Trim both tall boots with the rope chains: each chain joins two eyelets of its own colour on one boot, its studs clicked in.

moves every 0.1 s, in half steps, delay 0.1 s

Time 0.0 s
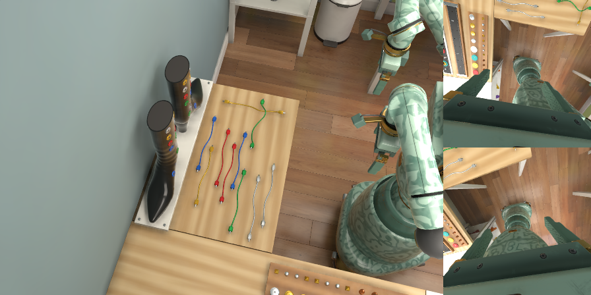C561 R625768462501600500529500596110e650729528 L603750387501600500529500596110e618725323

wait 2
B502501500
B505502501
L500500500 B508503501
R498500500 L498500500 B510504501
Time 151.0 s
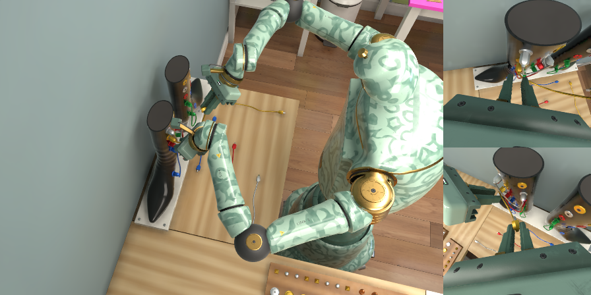C561 R491781439449582473455501589012e557747514 L472794416453582534558500581018e523764331

R502498498
hold
hold
hold
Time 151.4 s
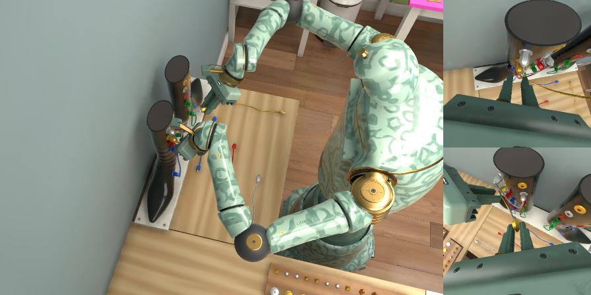C561 R491781439449582473455501589012e557747514 L472794416453582534558500581018e523764331

L502500498500500500489
hold
hold
hold
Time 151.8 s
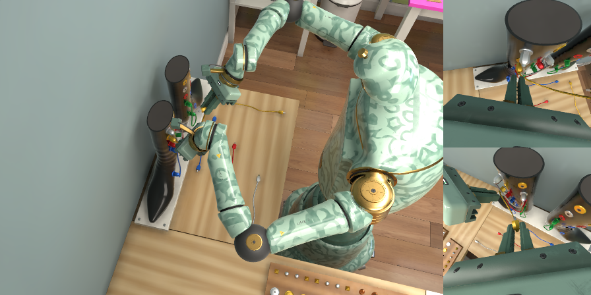C561 R492781439449582473455501589012e557747514 L472794416453582534558500581004e523764331

L500498500
L497498503
L492498508
L483498511
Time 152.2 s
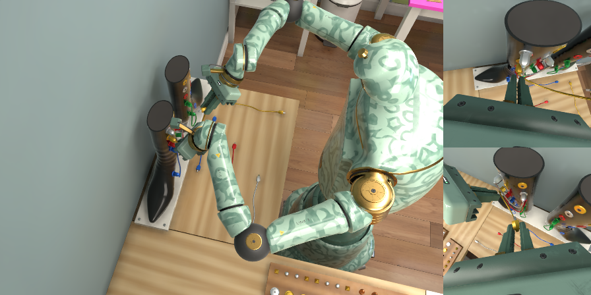C561 R492781439449582473455501589012e557747514 L472794417453582534558500581004e523764332

L477498513
L475498513
L479502512
L486500507
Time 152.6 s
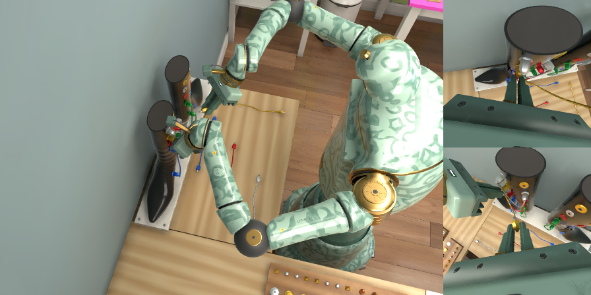C561 R492780438449581473454501589012e557747514 L470794418454582533558499581005e522764334

L493500505
L497502503
hold
hold
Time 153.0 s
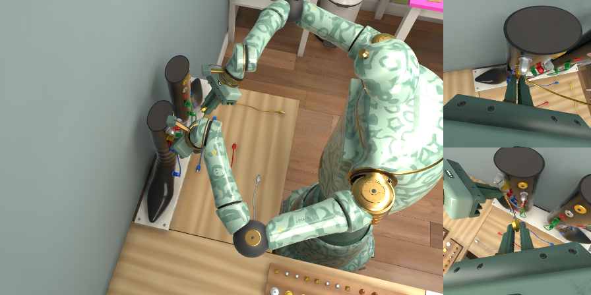C561 R492780438449582473455501589012e557747514 L470794418454582533558500581005e522763334

hold
hold
hold
hold
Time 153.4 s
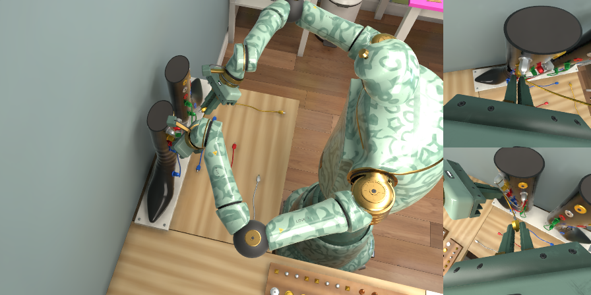C561 R492780438449582473455501589012e557747514 L470794418454582534558500581005e522764334

hold
hold
hold
hold
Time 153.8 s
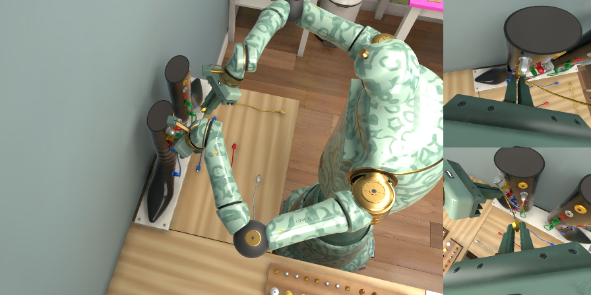C561 R492780438449582473455501589012e557747514 L470794418454582534558500581005e522764334

hold
hold
hold
hold
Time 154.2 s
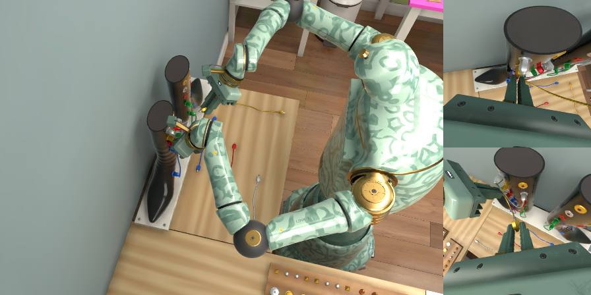C561 R492780438449582473455501589012e557747514 L470794418453582534558500581005e522764334

L497500505502500502529
hold
L497502503500500500500
hold
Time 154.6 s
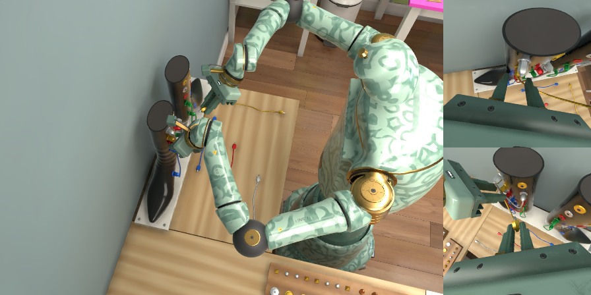C561 R491781439449582473455501589012e557747514 L469794419453581534558500581034e522764334

hold
hold
hold
L508496493
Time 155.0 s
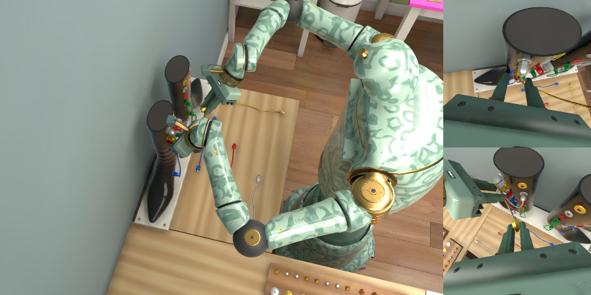C561 R491781439449582473455501589012e557747514 L469794418453582534558500581034e522764334

R500498500500502500500 L519492486
R491498504500510502500 L532492476497510505500
R479498514499520504500 L537498469490522510500
R460496524499532506500 L536512467479540520500
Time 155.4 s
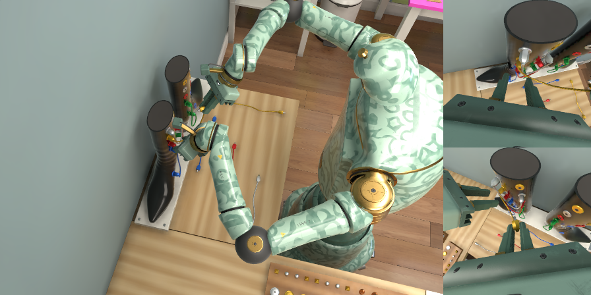C561 R490780439447581475459501591012e557747514 L474793415453581535562503578034e523763330

R448496530499542506500 L529526470471560530500
R456496525499536506500 L522538472463572539500
R470496516499524506500 L518544473460578542500
R488496510499512504500 L518544475459580546500
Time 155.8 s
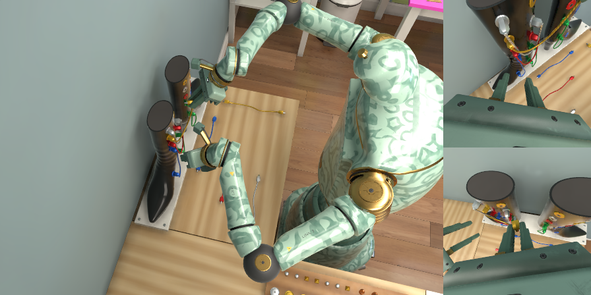C561 R480780445439579489484501599012e555745510 L480799408450577539585536538034e528767320

R497498503 L518542475459578548500
L520544476456578550500
L517542477456576550500
L517542477456576552500e530504464
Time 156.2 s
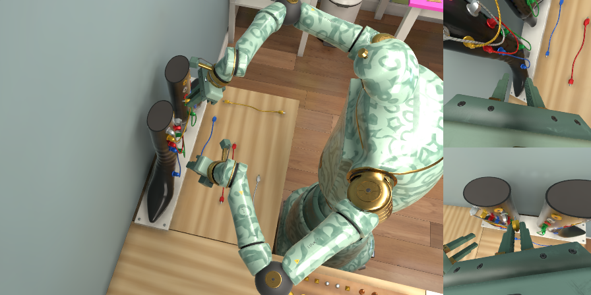C561 R479780445438578491487501599012e555745509 L484809403448572546569567472034e535772310

L519542478455572554500e528498467
L519544478455572556500
L519542478455570556500
L519542478455570558500
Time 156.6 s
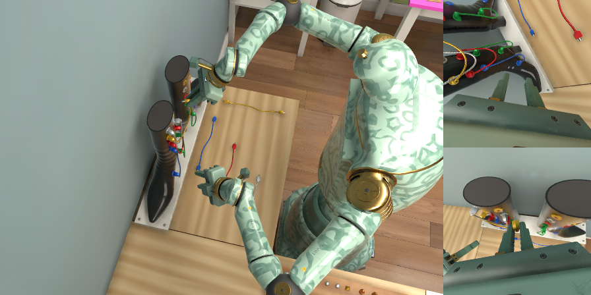C561 R479780445438578491487501599012e555745509 L487818398446567552510566426034e542773303

L521542480457568558500
L521542480456566560500
L521542478458562560500
L516536481465550550500
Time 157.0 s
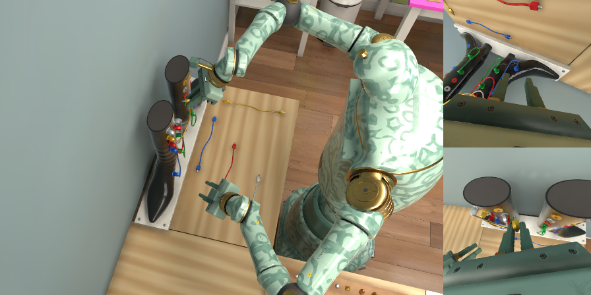C561 R479780445438578491487501599012e555745509 L492828393446561558447529420034e548773298

L513526487473536537500
L508514493485522521500
L505506497494510509500
hold
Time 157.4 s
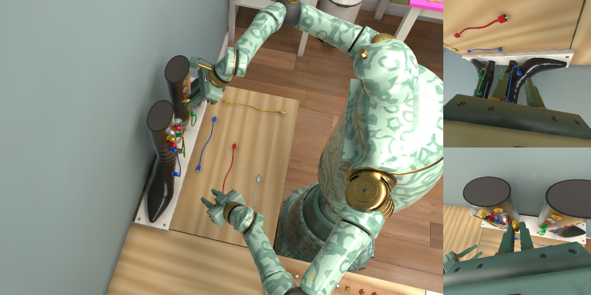C561 R479780445438578491487501599012e555745509 L494833391447558562425502434034e551774295

hold
hold
R497504487
R490510471500500498500
R483514457
